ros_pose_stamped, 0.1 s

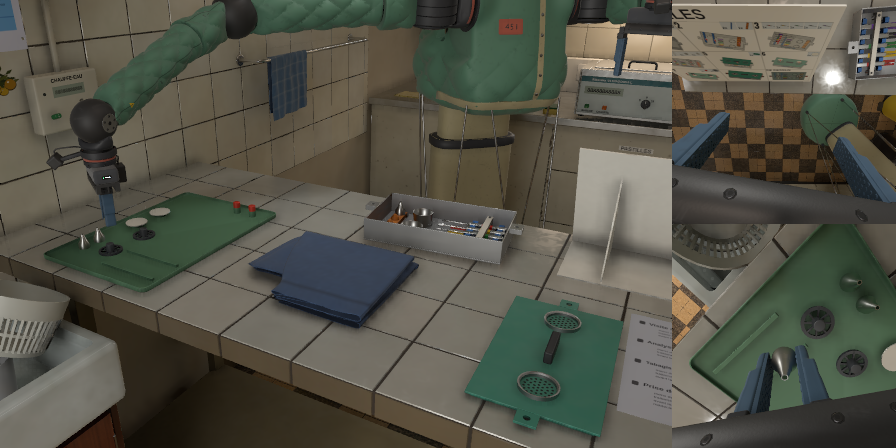R 479 -1096 106, 0 -1 -100, -95 -32 0, 25. L 657 4 397, 0 0 -100, -81 -59 0, 110. Base. Camera 1707 -850 589, -90 18 -40, 20 98 0
right_pose: {position: {x: 0.4794, y: -1.0964, z: 0.1065}, orientation: {x: 0.812, y: -0.584, z: 0.005, w: 0.005}}
right_gripper: {position: 0.0248}
left_pose: {position: {x: 0.6565, y: 0.0038, z: 0.3973}, orientation: {x: -0.892, y: 0.452, z: 0.001, w: 0.000}}
left_gripper: {position: 0.1100}
base: {forward: 0.0000, left: 0.0000, turn_left: 0.000}

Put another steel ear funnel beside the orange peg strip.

right_pose: {position: {x: 0.4725, y: -1.0352, z: 0.1122}, orientation: {x: 0.828, y: -0.560, z: -0.001, w: 0.001}}
right_gripper: {position: 0.0000}
left_pose: {position: {x: 0.6562, y: 0.0037, z: 0.3975}, orientation: {x: -0.892, y: 0.452, z: 0.001, w: 0.001}}
